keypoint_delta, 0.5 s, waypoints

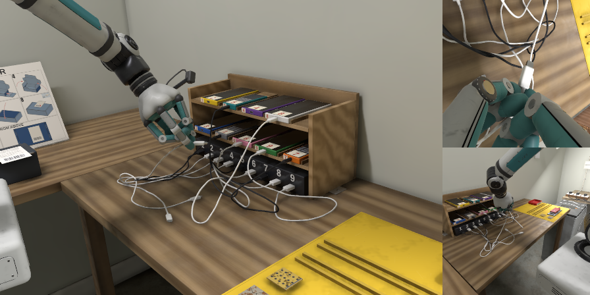R -95 318 914, 56 80 -24, -49 8 -87, 6, tips 0 -6 144, -21 7 91, 7 10 148, 15 3 115, 9 -8 116. Base. Camera 459, -2 34 94, 100 7 0

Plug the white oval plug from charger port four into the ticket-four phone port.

R535464493506494577534492582t500503498i501500502m498496498r499496496l502504496
